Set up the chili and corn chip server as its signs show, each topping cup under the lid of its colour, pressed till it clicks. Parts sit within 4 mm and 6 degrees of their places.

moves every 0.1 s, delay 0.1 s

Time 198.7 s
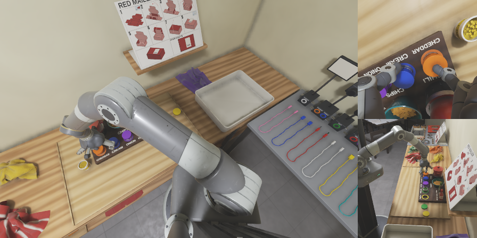C560 R391707325499600500400499497066t500453676i530625657m500543677r470624657e466575308

R501509500m500502501
R502511500m500503502
R502512500
Rm500504503
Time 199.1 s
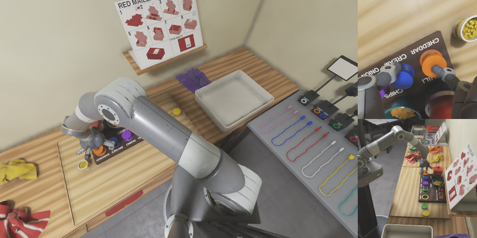C560 R390708325497600500400497497065t500453676i530625657m500542676r470624657e466576309

Rm500505503
Rm500506504
Rm500507504
Rm500508504
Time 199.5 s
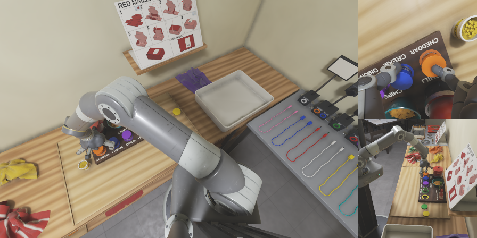C560 R390708325496600500400496497065t500453676i530625657m500541676r470624657e466575309

R503505500
R502498500t500503500m500503503
R499493499500503496500t500502500i500498502m500497500r500499501
R495488496500505498500i500496503m500495499r500497502
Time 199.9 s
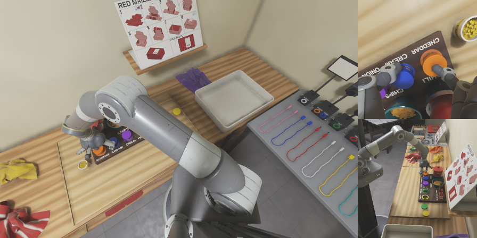C560 R392707325498600500400498498067t500454676i530625657m500545679r470624657e467574308

R488488489500508499500t500501500i500496504r500496503
R479492484500511499500t500501500i500501499m500500499r500501499
R470499477500513499500m500502500
R464502472500515500500m500502500
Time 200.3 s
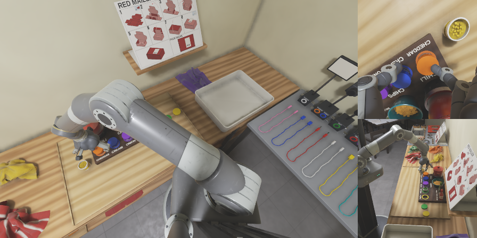C560 R384703319500600500401500512062t500455676i530622659m500540678r470622659e462578301

R463503471500517500500r500501499
R465503473500516500500i500501499
R471506478501514501500
R477507482501511501500
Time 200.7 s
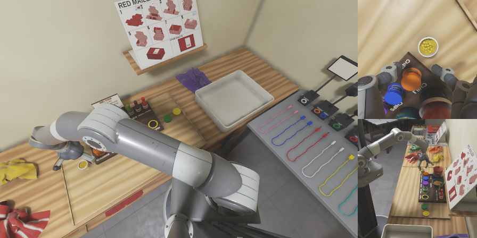C560 R368704307501600500407501536063t500455676i530624657m500541678r470624657e453590291

R486508489500508501500
R492508495500506501500
R497505498
hold
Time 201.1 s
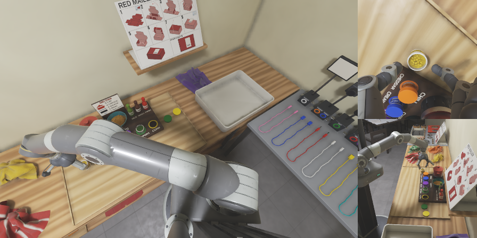C560 R363708302500600500412500547063t500455676i530625657m500541678r470624657e450596288

R501500500500500500500
hold
hold
R500503501
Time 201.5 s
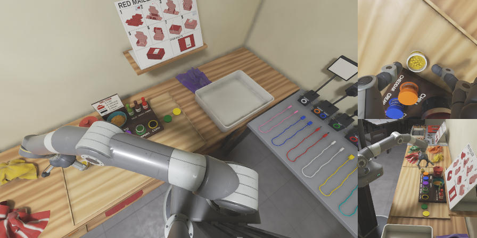C560 R363708302500600500412500547063t500455676i530625657m500541678r470624657e450596288

R501507501
R501512501
R500513501
R500512500
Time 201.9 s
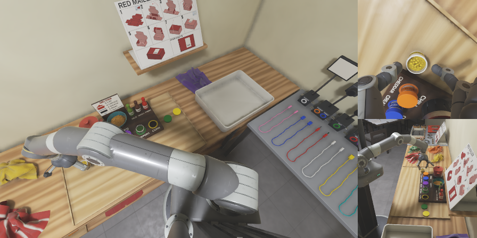C560 R363712303500600500412500547063t500455676i530625657m500541678r470624657e450599289

R500510500t500504500m500496500
R500508500t500505500m500495500
R501506500t500505500
R501503500t500505500m500495500
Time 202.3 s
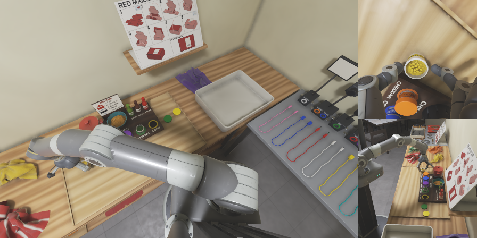C560 R363716303500600500412500547056t500458676i530625657m500538678r470624657e449602289

Rt500505500m500495500
Rt500505500m500495500
Rt500501500m500495500
Rt500501500m500498500
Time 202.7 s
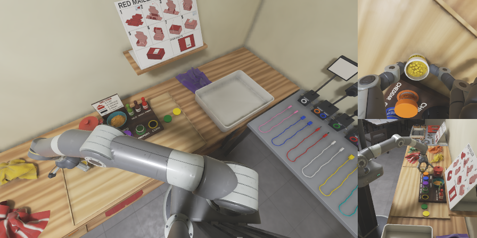C560 R363717303500600500412500547048t500462676i530625657m500533678r470624657e449602289

Rt500504499i500496503m500494499r500497503
Rt500506499i500493506m500493498r500493506
R500500500t500507499i500493506m500492498
Ri500492506r500492506
Ri500492506r500492506
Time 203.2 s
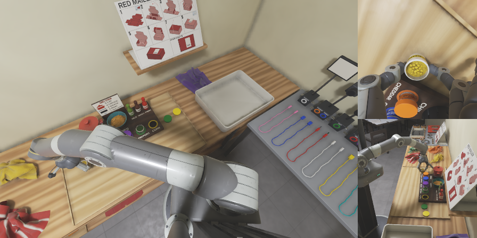C560 R363717303500600500412500547046t500463676i530617663m500533678r470617663e449602289

R500499500i500492506r500492506
R500494500500502500500i500492505r500492505
R502487500500503500500i500492505r500493505
R506478500500505500500
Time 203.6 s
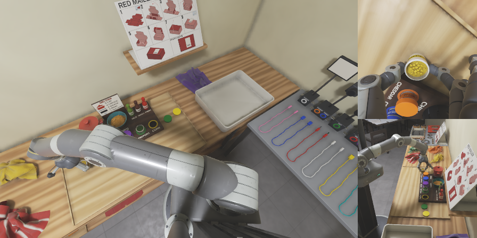C560 R363714303500600500413500549046t500463676i530607670m500533678r470608670e450600288

R512473501500507500500i500493504r500495503
R522473502500508500500r500499501
R533478503500510500500e519454508
R543485505500512500500r500500499
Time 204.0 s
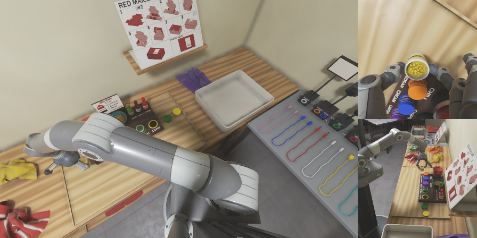C560 R372703304499600501420499560046t500464676i530601673m500533678r470606671e456582290

R549491508499513499500r500503498
R550495509499514499500
R549496512500514499500r500498501
R549496515500514499500r500499501
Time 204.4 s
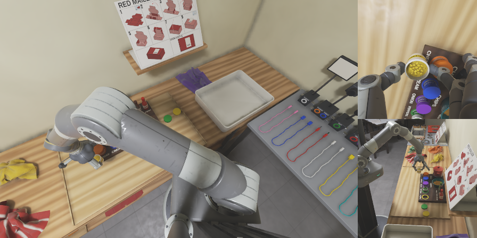C560 R394701308499600500435499576046t500464676i530601674m500533678r470608670e466564293

R548496518500514499500
R547496521499514499500r500499500
R545496524499514499500r500503498
R543496527500513499500
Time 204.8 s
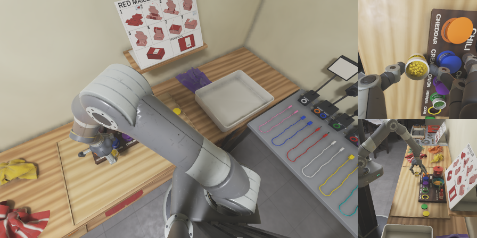C560 R415699317500600500453500588046t500464676i530601674m500533678r470606671e476554296

R542496529500513500500r500500499
R540496532500514500500r500501499
R538496535500514499500r500500499
R535496537500514499500r500496502
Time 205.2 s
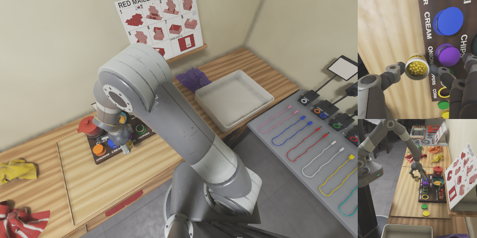C560 R433697331499600500473500596046t500464676i530601674m500533678r470609669e485549302

R532496539500514499500
R530496541500514499500r500493504
R528496543500513500500
R526497544500513500500
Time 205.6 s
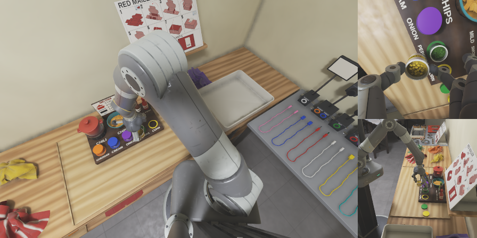C560 R447696350500600500494500600046t500464676i530601674m500533678r470602673e492548309

R523499544500514500500
R519505541500513500500
R515511535501511500500
R510518525501508500500
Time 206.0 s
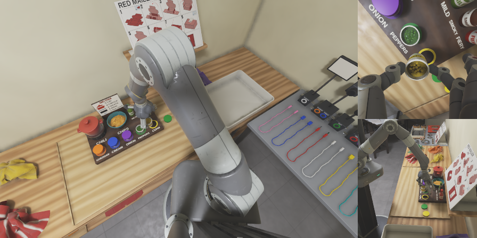C560 R456698367500600500514500599046t500464676i530601674m500533678r470601673e494553318

R506521516501507500500
R503518507501506500500
R501513503501504500500
R500507500
